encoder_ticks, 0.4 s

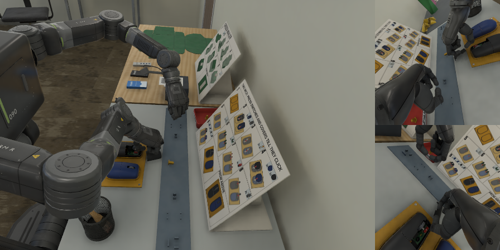R joints 92 18 -106 108 48 -65 88, 443 44 829, -8 6 -99, 95 29 -6, 9, tips 17 30 106, 18 64 108, 6 43 74, -10 41 66, -22 39 60. L joints 94 51 -100 90 112 -49 -38, 526 187 877, 0 0 -100, -38 93 0, 0, tips 18 -36 106, 19 -58 108, 6 -44 74, -10 -40 66, -21 -40 59. Torso joints 250. Base. Camera 525 -576 1493, 6 76 -65, 100 -2 7
3098,2252,845,3280,2594,1304,3052,9,17,30,106,18,64,108,6,43,74,-10,41,66,-22,39,60,3122,2623,916,3073,3325,1493,1612,0,18,-36,106,19,-58,108,6,-44,74,-10,-40,66,-21,-40,59,250,0,0,2048

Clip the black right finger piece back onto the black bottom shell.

3093,2261,848,3278,2594,1328,3039,13,17,27,106,18,67,108,6,43,74,-10,40,66,-21,39,60,3122,2623,916,3073,3325,1493,1612,0,18,-36,106,19,-58,108,6,-43,73,-10,-40,66,-21,-40,59,250,0,0,2048
